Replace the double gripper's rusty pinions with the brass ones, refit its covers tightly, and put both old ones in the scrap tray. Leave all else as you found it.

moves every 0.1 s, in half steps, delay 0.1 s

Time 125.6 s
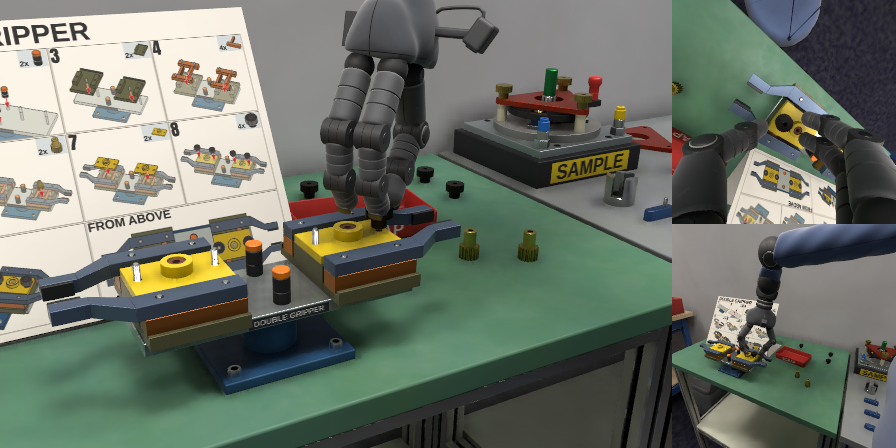C522 R510555416490598480463478410041t500468676i515532678m485531678e613451482

R495500494512442494500
R498498496505476497500
hold
hold
R498498496506462499500t500502500i500498500m500498500
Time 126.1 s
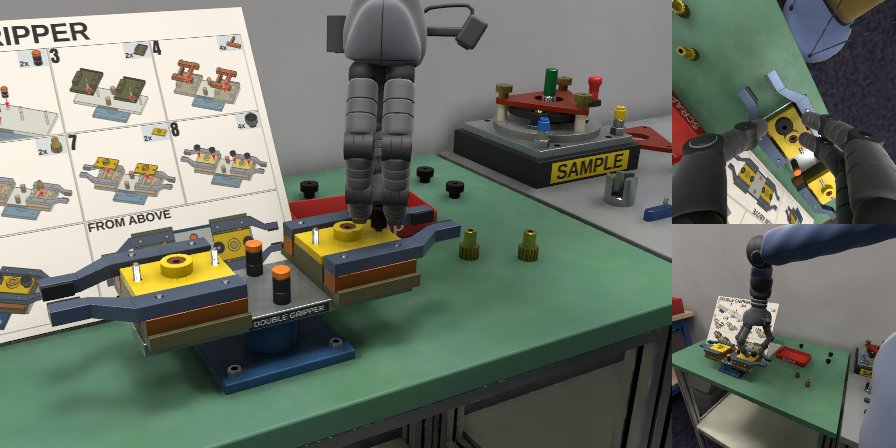C522 R510556416497599484488483402041t500468676i515532678m485531678e608446478

R495500494512422501500t500505500i500496500m500496500e458460458
R494502492514406502500e460452453
R497502495513402504500t500504500i500496500m500496500e469456457
R501504497512430505500t500504500i500496500m500496500
R503506496513472507500t500504500i500496500m500496500
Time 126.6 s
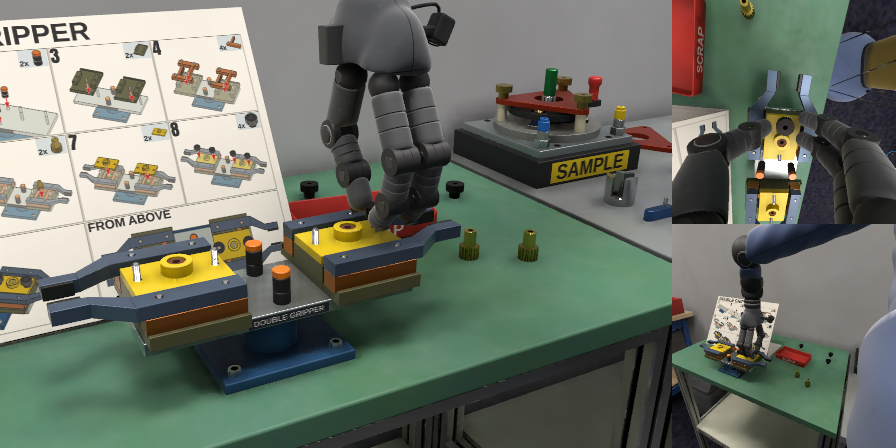C522 R509557416503600496559495419031t500473676i515527678m485526678e599436467

R501506497510494506500t500504500i500496500m500496500
Rt500504500i500496500m500496500
Rt500504500i500496500m500496500
Rt500504500i500496500m500496500
Rt500504500i500496500m500496500
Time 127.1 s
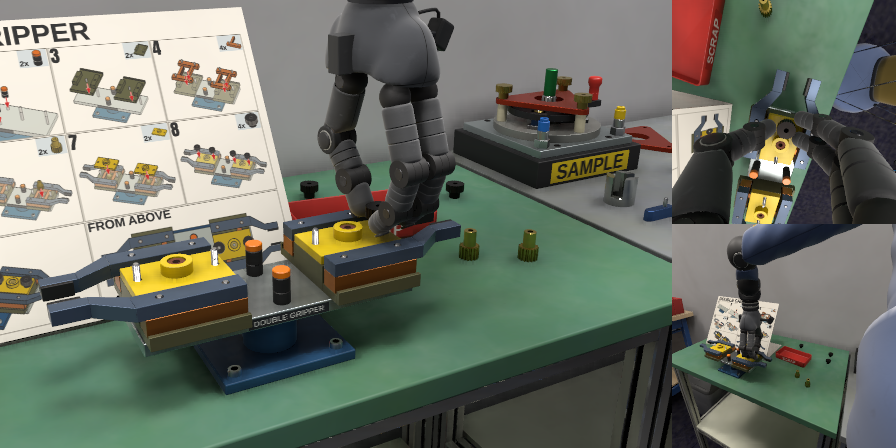C522 R509558416500600500561500421020t500479676i515522678m485521678e598435466

Rt500504500i500496500m500496500
R501496497500492500500t500499500i500496500m500496500
R501496497500480500500t500501500i500500501m500499500
R500494496500468500500t500504498i500498499m500498499
R500492496500460500500t500509497i500497498m500497498
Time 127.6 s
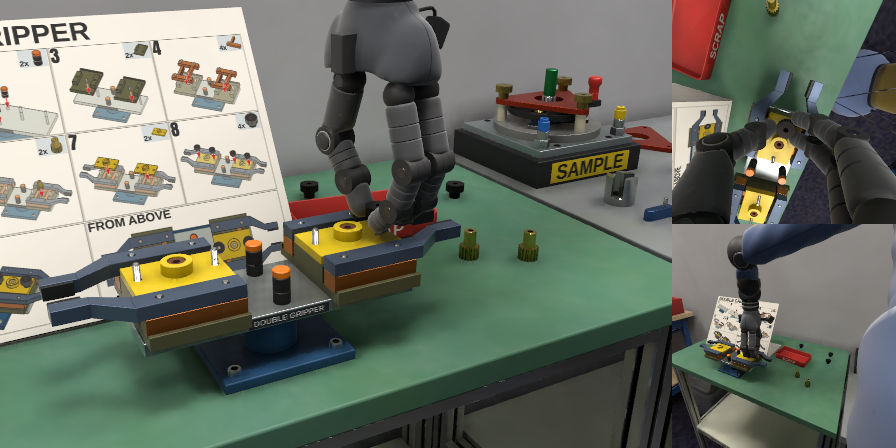C522 R509557416500600500571500430016t500480677i515519678m485518678e599434466

R500488496500462500500t500509497i500495498m500495498e504488491
R500486496500470500500e506486490
R500480496500482500500
R499476498m500494498
R499480498i500495498
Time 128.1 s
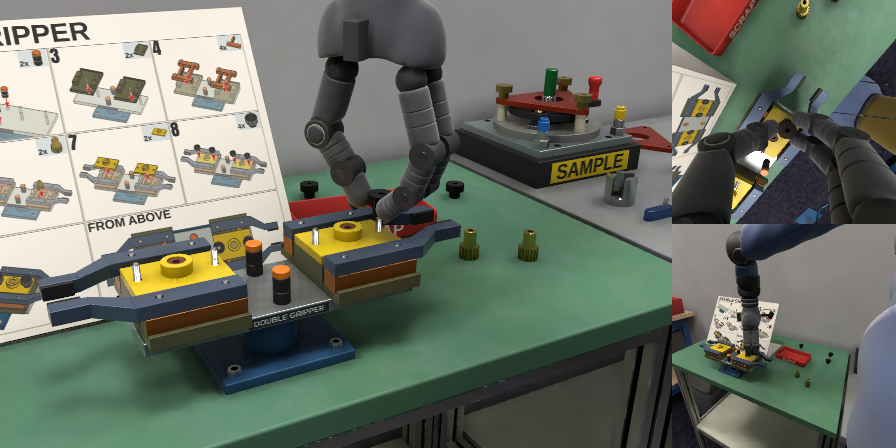C522 R509553416500600500585500448014t500482676i515519678m485519678e601430463

hold
hold
hold
hold
R514486502500504500500
R531478509500508500500t500505498i500496499m500495498
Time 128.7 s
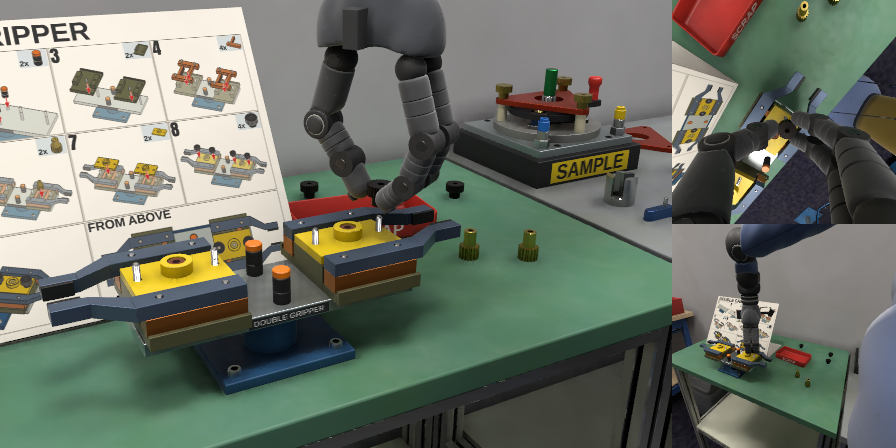C522 R509553416500600500585500448014t500482676i515519677m485518678e601430463

R557478518500512500500
R579486527500514500500t500504499i500497499m500496499e579498527
R597492536500516500500e598502533
R606500536502516499500e604512537
R603518535502516499500e596524539
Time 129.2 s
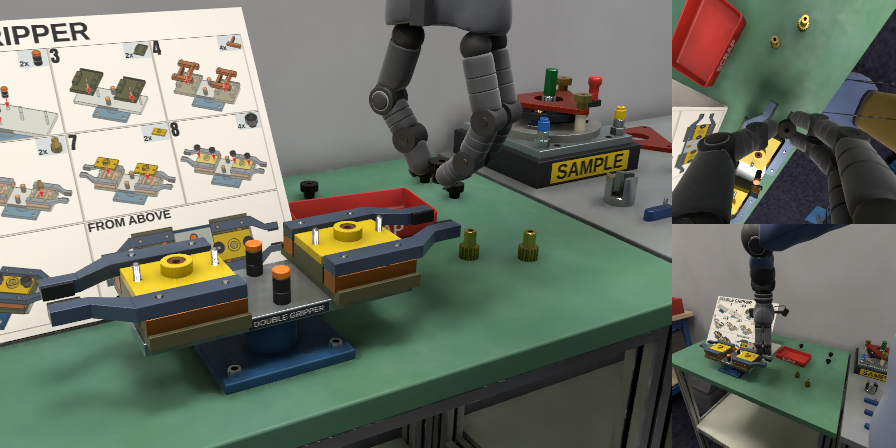C522 R526549422499600500579500439014t500482676i515519678m485519678e619429469

R589540529501516497500e575534538
R568564524499518498500e549546538
R548582516499516498500e522552538
R531586509501516497500e498554535
R520580503502514499500e486552530
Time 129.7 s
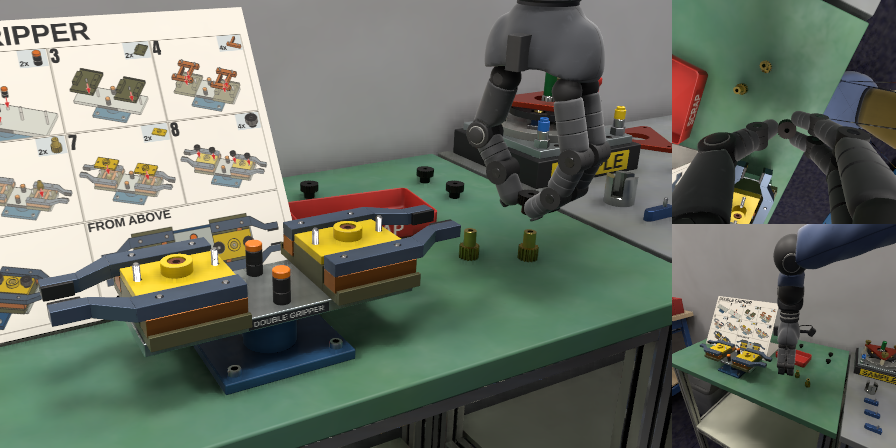C522 R549565430499600499567500426014t500482677i515519678m485518678e636441481

R509564500502510499500e482542523
R504552498e482536518
R500538496e488528515
R500524496e495520512
R501512497e499512507
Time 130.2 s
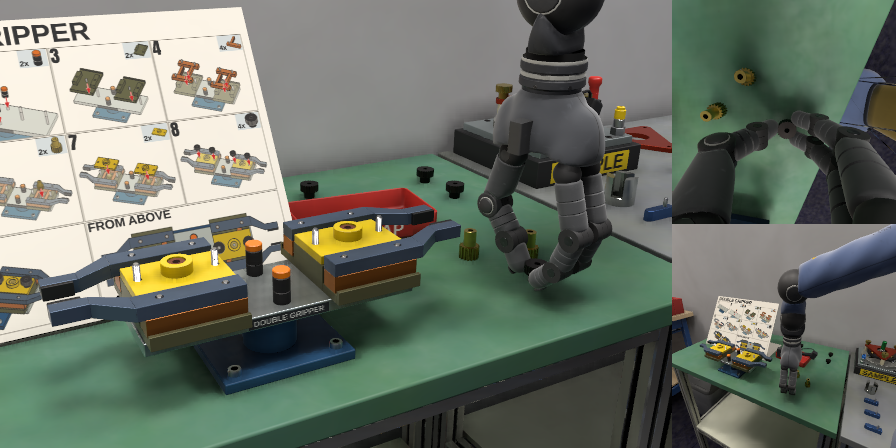C522 R550581431500600500562500422014t500482677i515519678m485518678e631449485

R501506497e503508505
hold
hold
hold
R499496498t500502499i500499499m500498499
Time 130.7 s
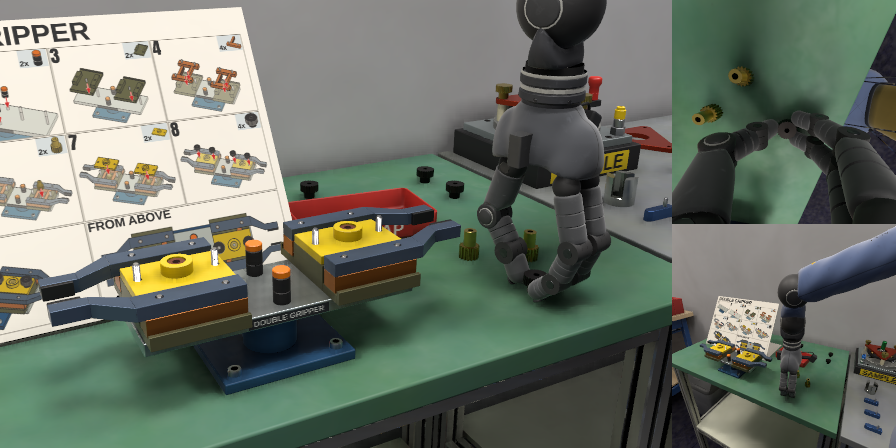C522 R550583431500600500562500422014t500482677i515519678m485518678e631450485

Rt500499500i500499500m500499500
R501492497t500498500i500501500m500502500
R501488497t500497500i500503500m500503500
R501482497t500497500i500504500m500505500
R498474496t500492500i500509500m500508500
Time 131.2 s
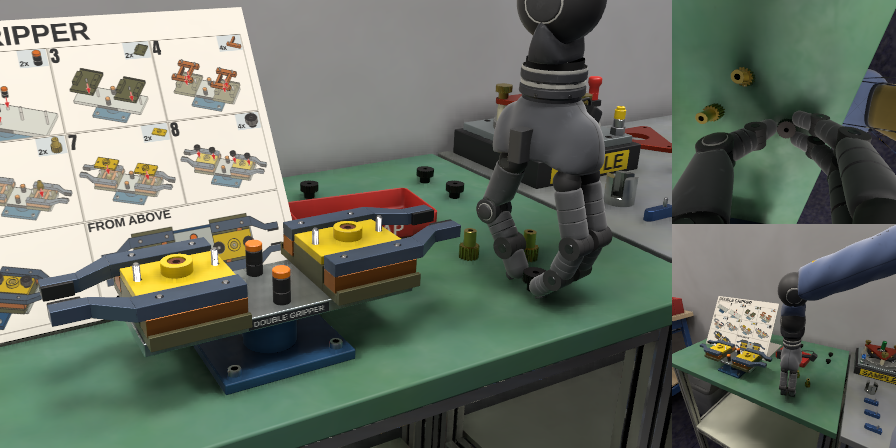C522 R551580431500600500563500422020t500478677i515521678m485521678e632449484

R498460496t500491500m500508500
R499448498e529474490
R501434497e533466485
R501424497500502500500e537464484
R499426498e534466483
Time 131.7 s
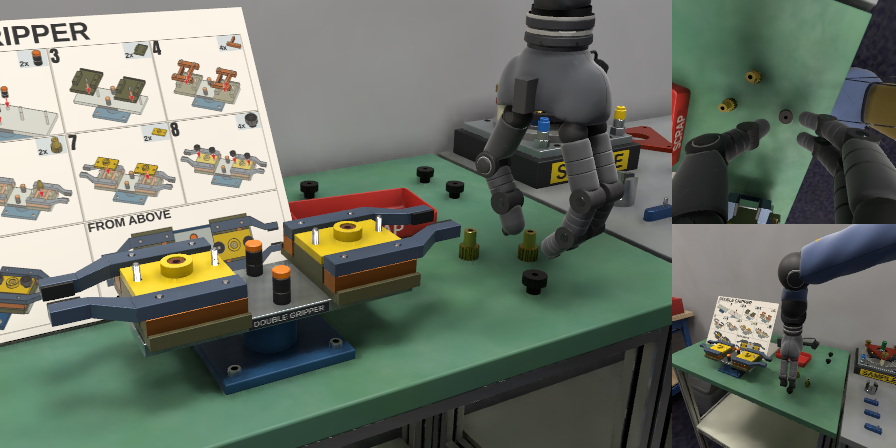C522 R551566431500600500562500422037t500469677i515529678m485529678e638440481

R496430497e529470483
R498440496e526476485
R499448498e522480486
R499470498e513490495
hold
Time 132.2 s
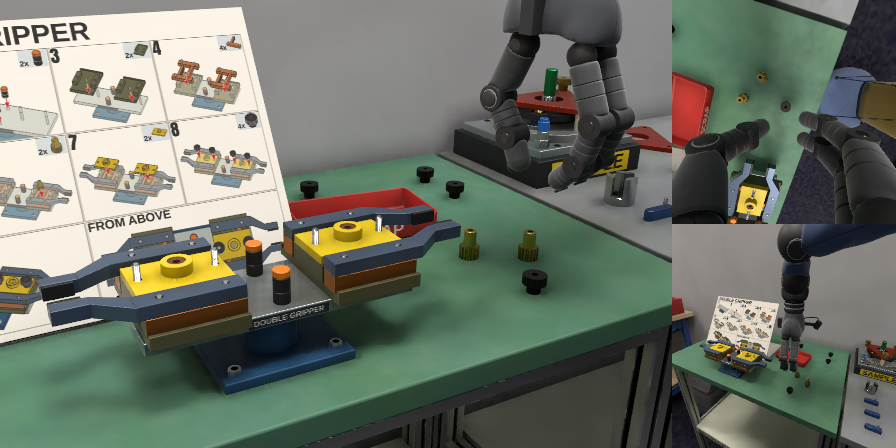C522 R550551431500600500562500422037t500469677i515529678m485529678e644433476

hold
hold
hold
Rt500491503i500509503m500509503
Rt500471506i500529506m500527505
Rt500455504i500546504m500549503
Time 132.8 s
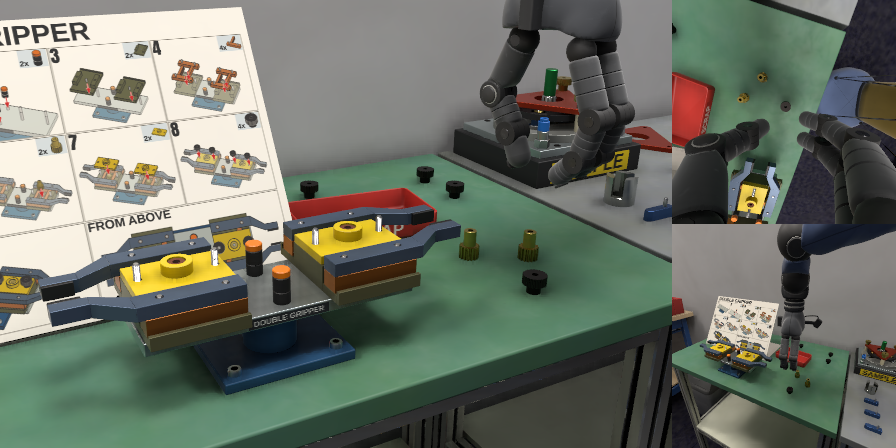C522 R550552431500600500562500422045t500465678i515533679m485533680e644433476

Rt500452498i500547498m500550498
Rt500467495i500535495m500534496
Rt500480495i500521495m500519495
Rt500489496
Rt500494498
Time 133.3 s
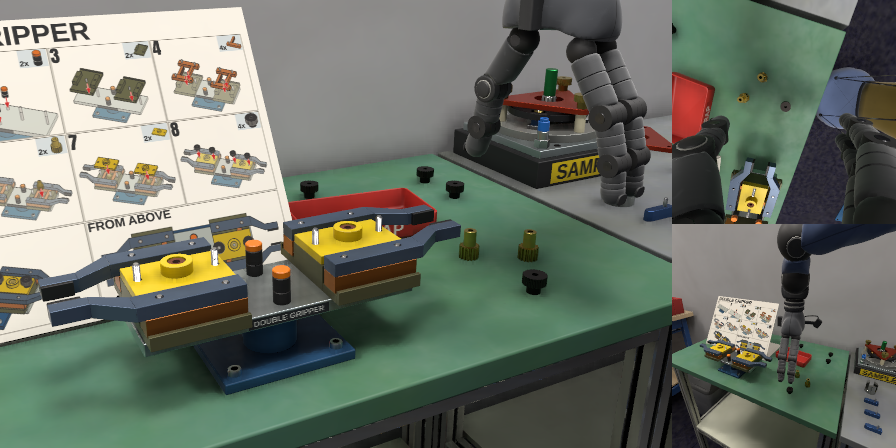C522 R550552431500600500562500422152t500411678i515588679m485588679e644433476

R498496496t500503499i500497499m500497499
R484492490500502500500t500512500i500489500m500488500
R464486482500506500500t500513500i500489500
R439488473500508500500t500511500i500489500m500489500
R417492464500510500500t500508500i500490500m500489500e416488480
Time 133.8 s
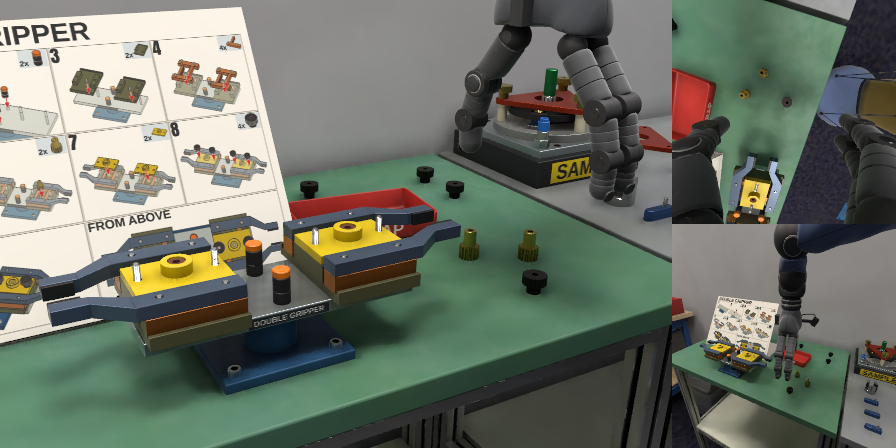C522 R545550429500600500560500420137t500420677i515579679m485579678e636432474

R399494455500512500500t500506500i500490500m500489500e396488472
R390496451501512502500t500505500i500490500m500489500e388494470
R393500454501512502500t500506500i500490500m500489500e393502471
R399502457501512502500t500507500i500489500m500489500e405506472
R417506464499510503500t500508500i500489500m500489500e420512476
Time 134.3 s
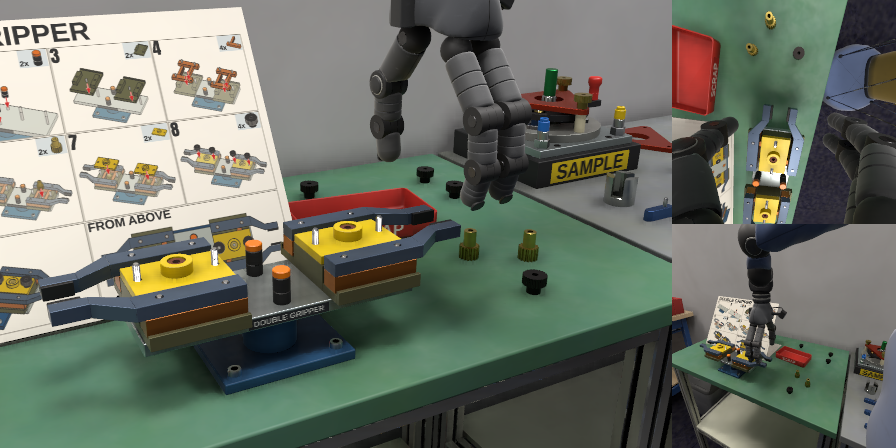C522 R517550418501600500551499414111t500429677i515564679m485563678e606429465

R430510468499510503500t500508500i500489500m500489500
R452518477501508502500t500508500i500489500m500489500
R469522484t500509499i500489497m500488494
R485512492t500509499i500488492m500488489
Rt500509500i500488487m500487483
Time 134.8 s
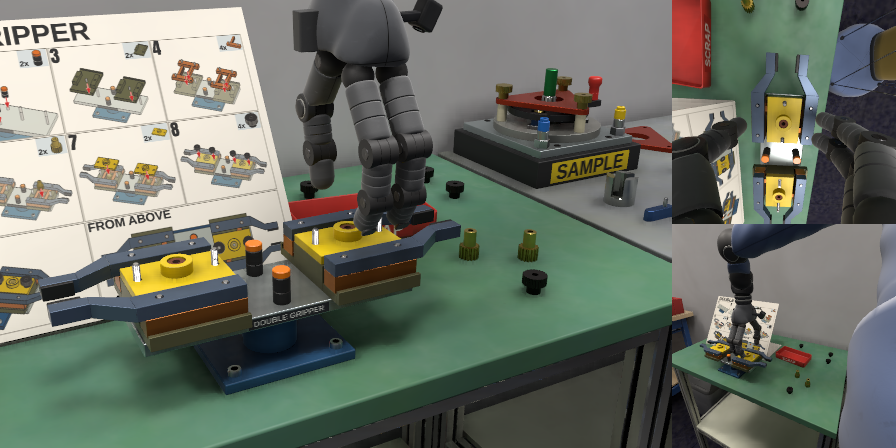C522 R503554412501600500545500411082t500442677i515547677m485545676e593433461

R501498497t500509500i500488485m500489487
Rt500512492i500489489m500490492
Rt500512488i500490494m500490497
Rt500512484i500491498m500494499
Rt500511488i500494499m500495499
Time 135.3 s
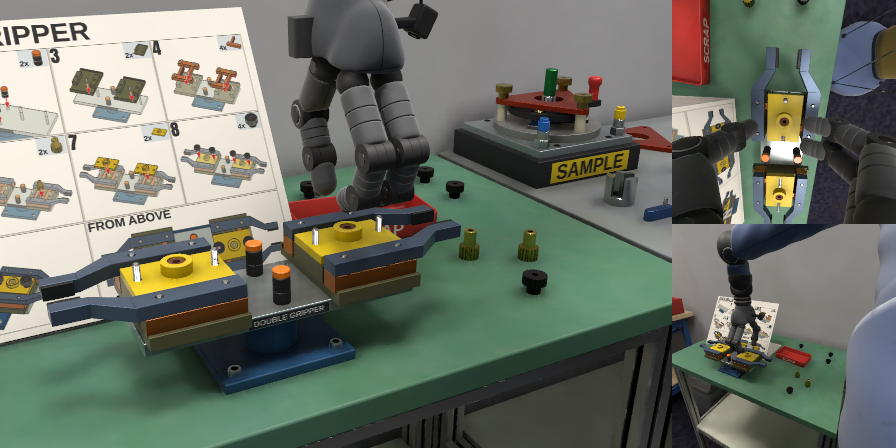C522 R502554412500600500545500411047t500459668i515530661m485528660e593433462

Rt500509493i500496500m500497500
Rt500507498i500498500
Rt500506500
Rt500505500
Rt500504500
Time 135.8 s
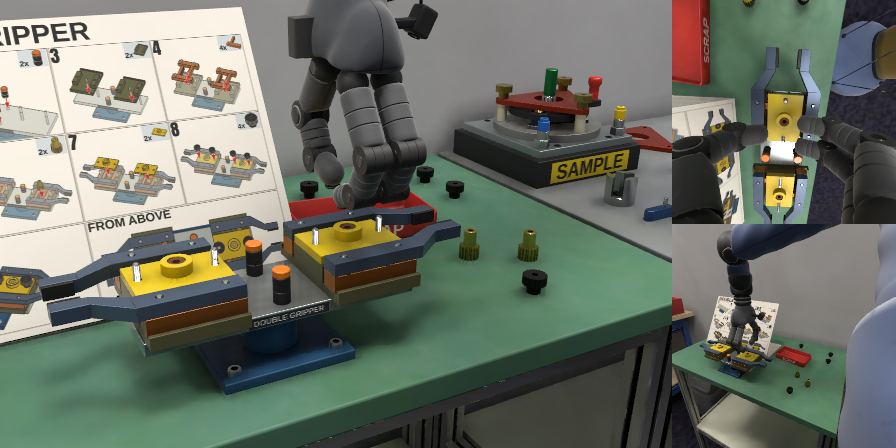C522 R502554412500600500545500411030t500471659i515524660m485524660e593433462

hold
hold
R501508497
R501524497501502502500
R501534497
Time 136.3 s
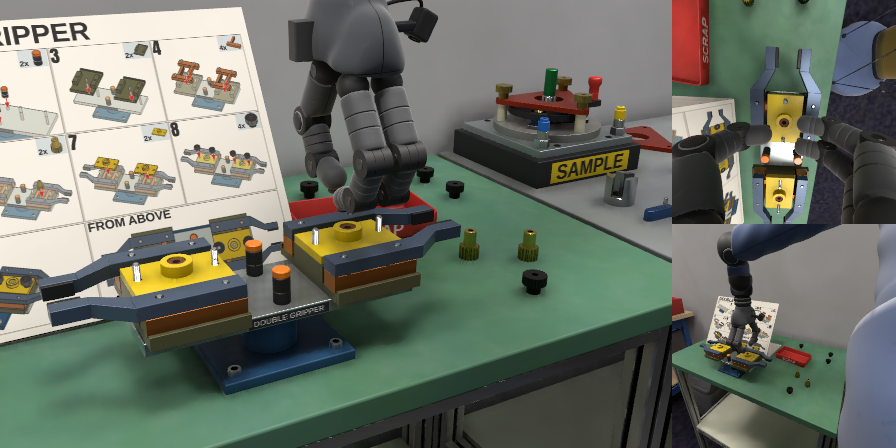C522 R503557412500600500545500410027t500474659i515524660m485524660e592434463

R501532497500500500500
R501526497
R499518498e493510504
R498508496
R500500496
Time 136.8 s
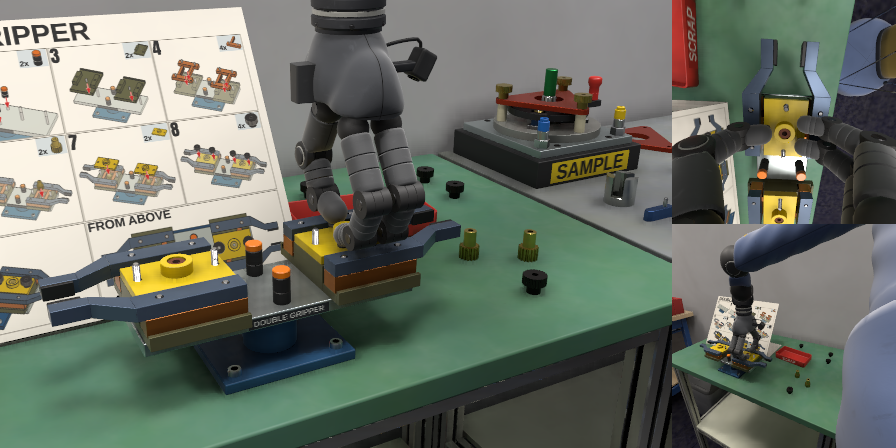C522 R503564412500600500545500410027t500474659i515524660m485524660e590438464

hold
hold
Rt500501500i500498500m500498500
Rt500509500i500490500m500490500
Rt500502499i500497499m500498499
Rt500509495i500492496m500492496
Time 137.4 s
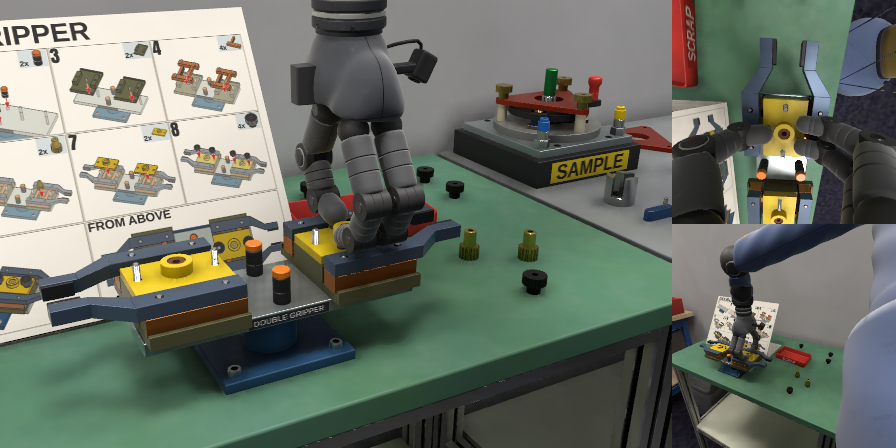C522 R503564412500600500544500410019t500478659i515520660m485520660e590438464

Rt500514490i500489493m500489493
Rt500519488i500486492m500486492
Rt500517490
R500500496t500520489i500484492m500483492
hold
R500498496
Ri500484491
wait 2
R500494496
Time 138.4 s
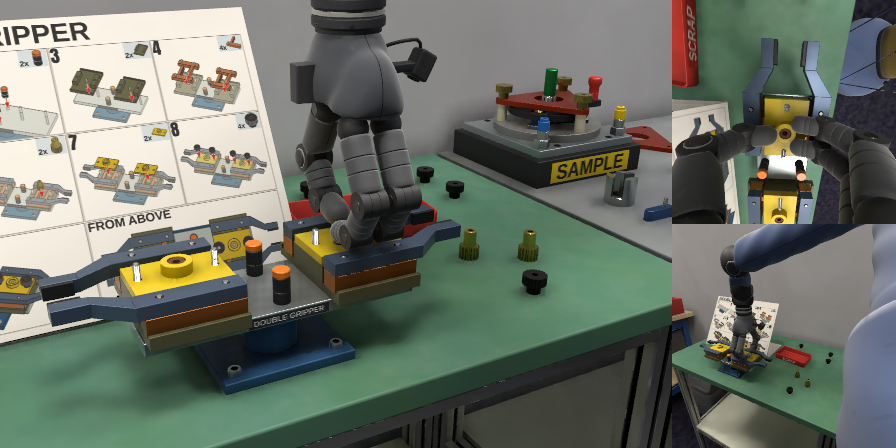C522 R502563412500600500545500411015t500480657i515517659m485518659e590438464

R500490496
R500482496
R500474496497500499500i500484491m500482490
R500468496
R500468496
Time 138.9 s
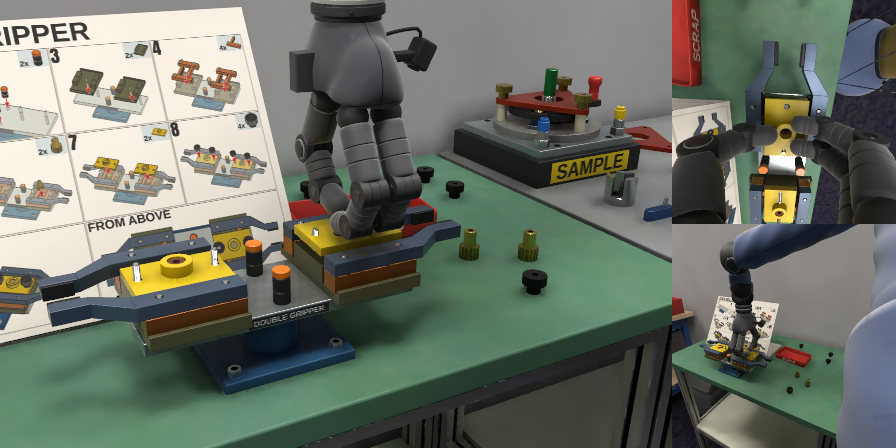C522 R502559412500600499545499411014t500481657i515517659m485518660e592436464

R500470496
R502472499t500518490i500486492
R512476514499502498500t500514492i500488494m500485491
R526480534t500515491i500488493e541492515
R545484558499500498500t500517489i500486492m500482489e563496526
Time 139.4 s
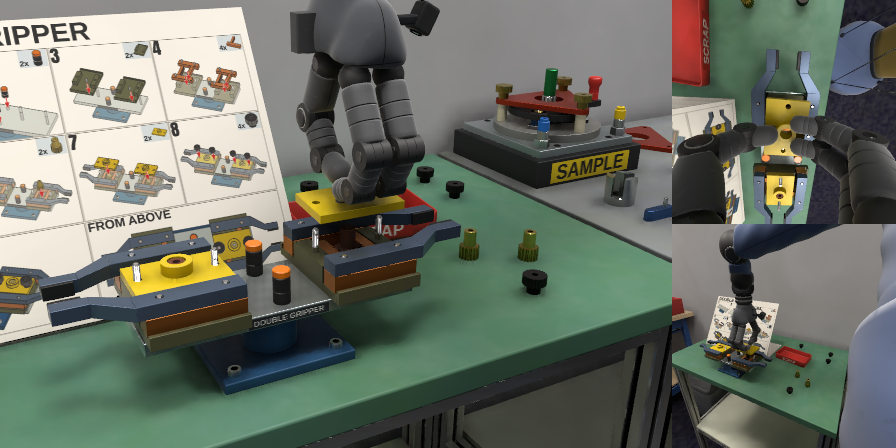C522 R503553413500600498544498410014t500481658i515516659m485519660e595433463

R560488573t500519488i500485491m500481488e579502536
R570490588499500498500e593508542
R574492597t500521488i500482491m500479488e597510540
R577496598499500498500e600512537
R578498600e600514532
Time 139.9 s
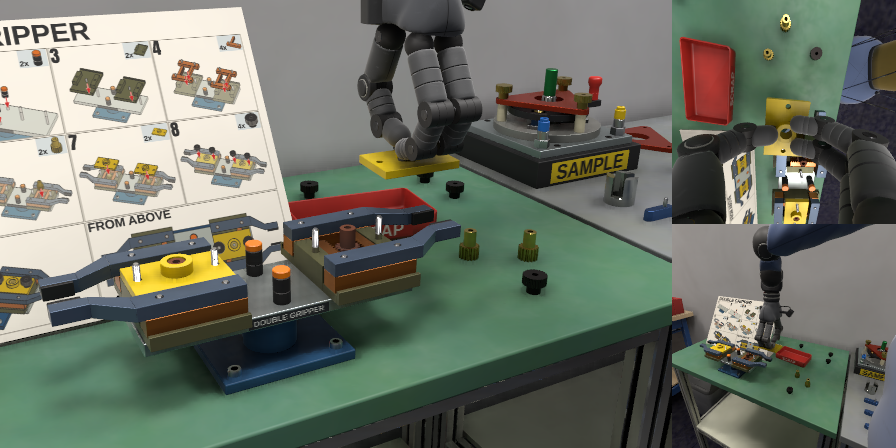C522 R522551437501600497545497411013t500482658i515516660m485519660e624434474

R578502600e595518528
R578510600501500497500e591524528
R574524597e581530526
R570538592501500497500e572536526
R561558579e554544526
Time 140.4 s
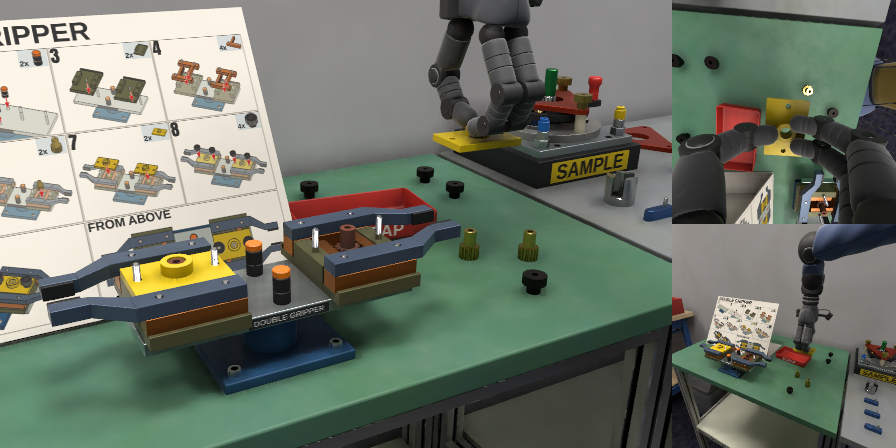C522 R543555465501600495545495411013t500482659i515516660m485519661e648441482

R550574562e537548528
R534582541502500499500e518550527
R518576522e503546523
R509568509e497540520
R504554503
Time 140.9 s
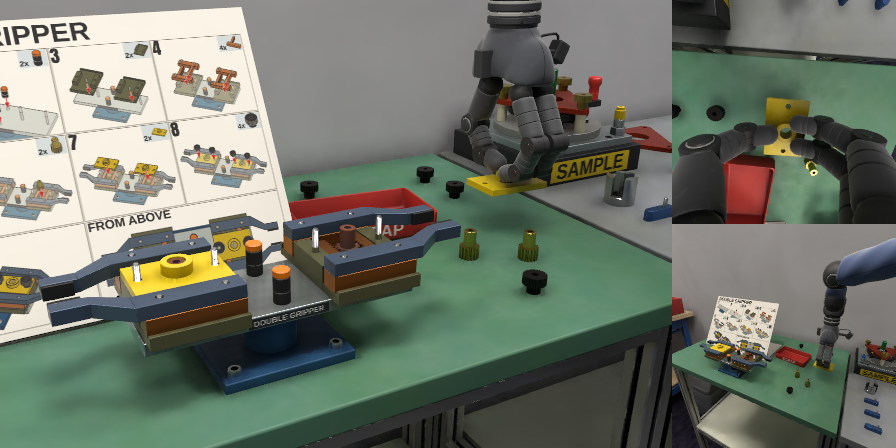C522 R553576478502600495545494411013t500482659i515516660m485518661e653453488

R501538497
R501524497e501534515
R500510496t500520487i500484490m500479487e505536515
R501504497e506532512
R499500498
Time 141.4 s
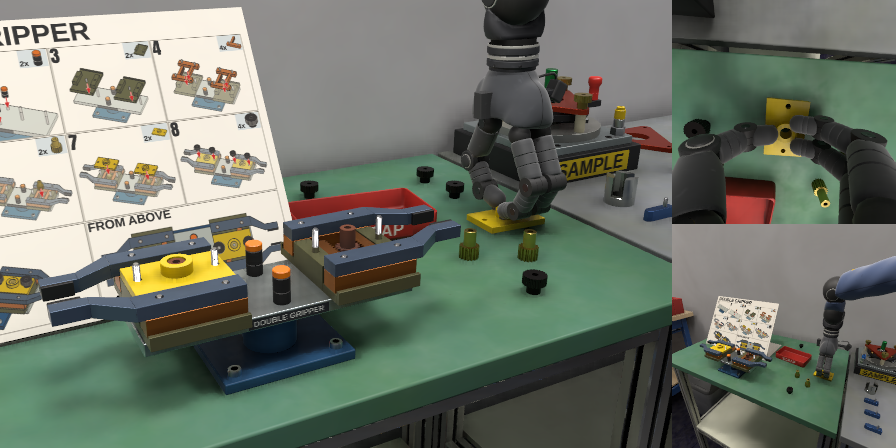C522 R553584478502600495544495411013t500481659i515516660m485518661e653460491

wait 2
R500500496t500516491i500487493m500483490
Rt500505497i500495498m500494497
Rt500499500i500501500m500501500
R501498497t500498500i500502500m500502500
R499494498503500501500t500496500i500504500m500504500
R499490498t500495500i500505500m500505500
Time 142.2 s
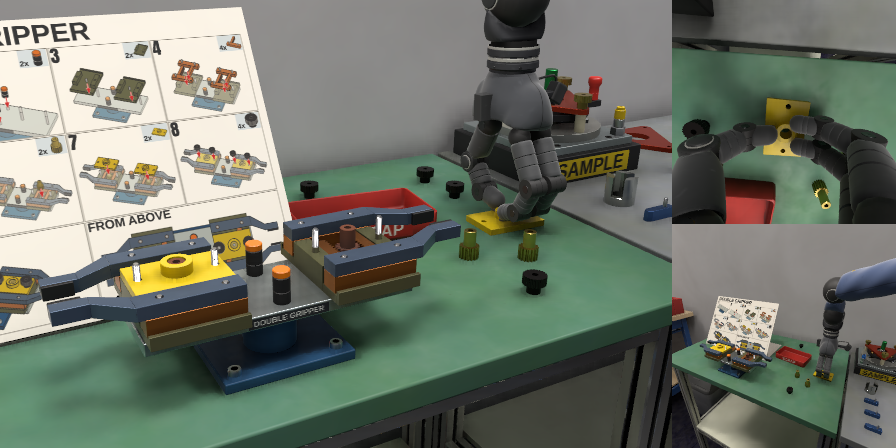C522 R553584478502600496544495411015t500480658i515517660m485520661e653461491

R500480496t500494500i500507500m500505500
R500470496t500496500m500503499
R498454496501500502500t500498500
R495438494
R485420483502500499500e495458482
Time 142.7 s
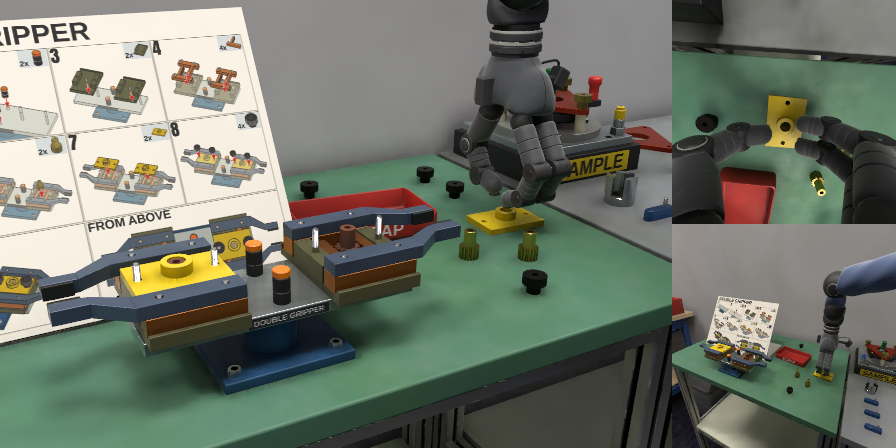C522 R553577478500600497544497410027t500474658i515524660m485524660e656457489

R470408468502500499500e481446476
R449410449e460448475
R435424434502500499500e441454476
R422442421e423460477
R416456415500500500500e413468475
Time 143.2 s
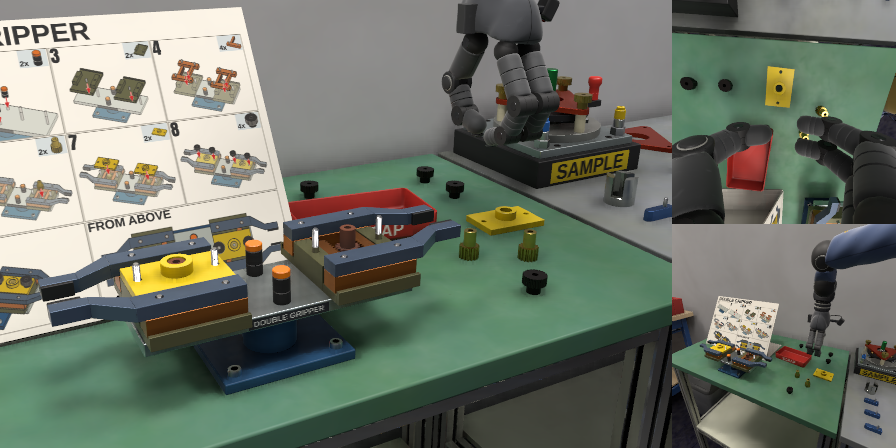C522 R541555466500600499545499410028t500474659i515524660m485525660e642442482

R412470412e407476476
R411480409501500502500e402482476
R411490409e401490474
R411496409e400496470
R411498409501500502500e400498466
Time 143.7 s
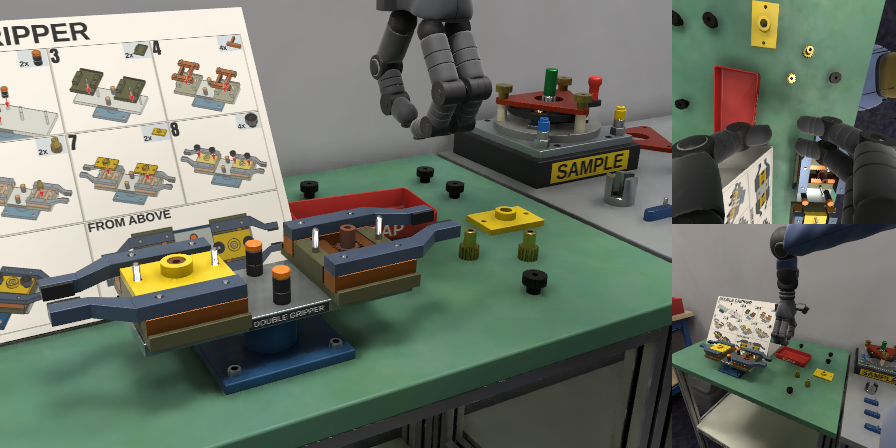C522 R517549443501600500545499410028t500474659i515524660m485525660e614436473

R411498409e400498463
R411498409e400502459
R411498409499500503500e403504455
R413502410e406508452
R414502411e407510446
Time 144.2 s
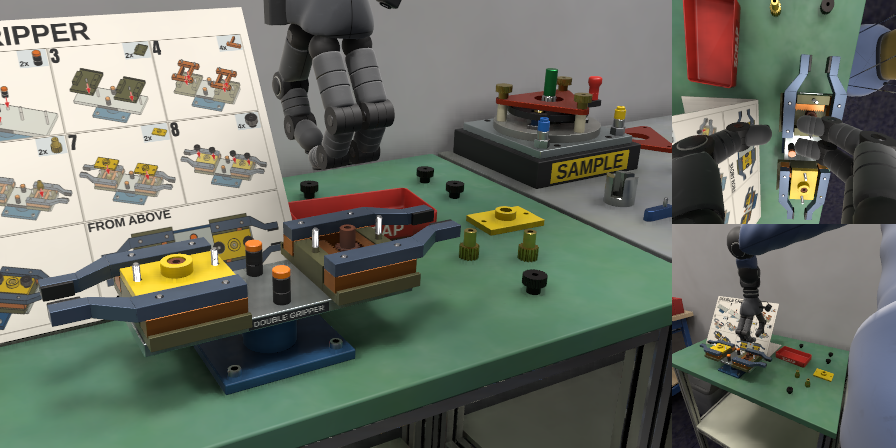C522 R492549419500600500544500410028t500474659i515524660m485525660e586435460

R420504418e415512447
R429504426e425512451
R441506438
R450510447
R462514461
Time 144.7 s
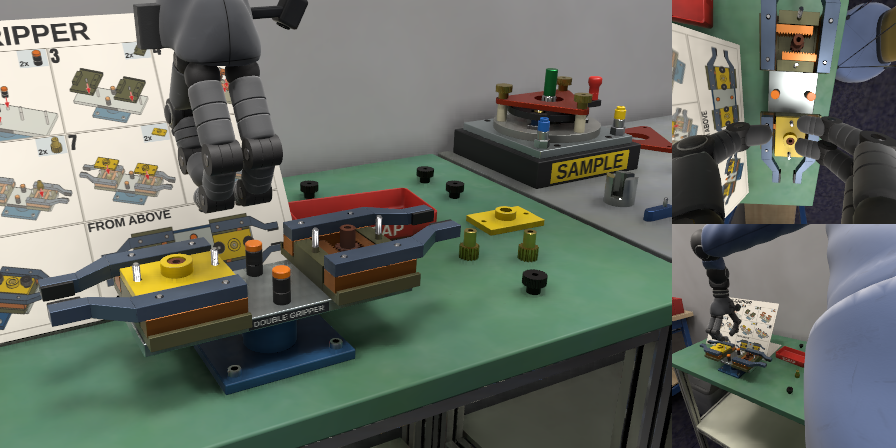C522 R473551399500600500545500410028t500474659i515524660m485525660e566438446

R474516471
R487510484
hold
hold
hold
